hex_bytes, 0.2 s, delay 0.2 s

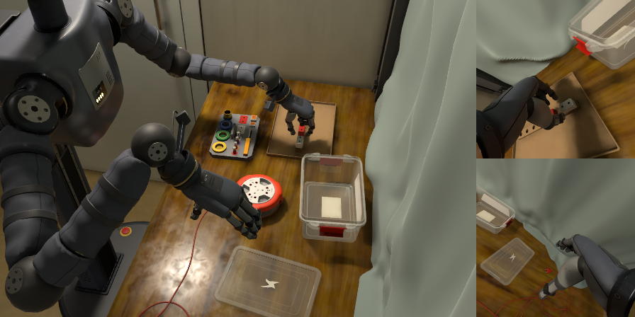R -52 740 561, 0 100 0, 98 0 -19, 96, tips 15 -12 123, 21 106 124, 4 106 125, -13 107 122, -28 104 102. L 164 1061 1145, 4 100 -1, -98 4 17, 19, tips 15 -23 125, 15 -71 126, 7 -43 74, -10 -40 66, -21 -39 60. Base. Camera 1123, -3 72 70, 100 4 0

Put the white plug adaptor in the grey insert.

8008008008008008000008008008008008008008008008008008008008008008008107FE889800800800CD2800800800800800800800800800800800800800800800800800800
